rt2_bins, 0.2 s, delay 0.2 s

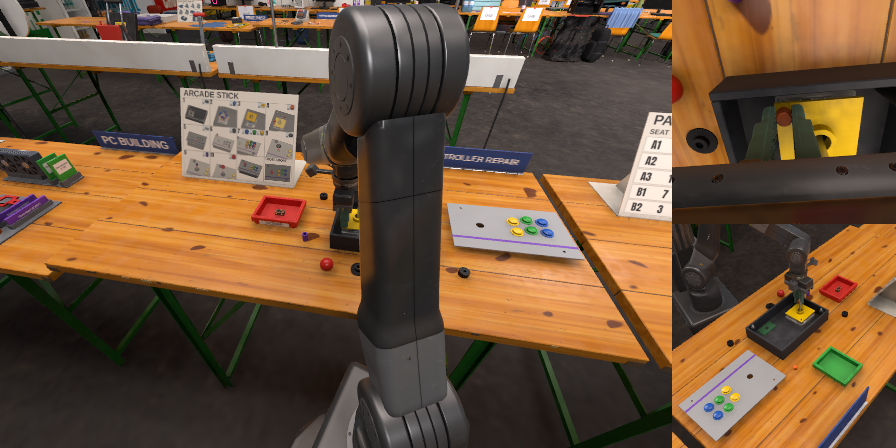R 440 277 58, 0 0 -100, 96 28 0, 14. Base. Camera -94 39 569, 67 33 -67, 45 -90 0

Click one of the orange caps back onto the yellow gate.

0 128 128 124 128 128 128 239 128 128 128
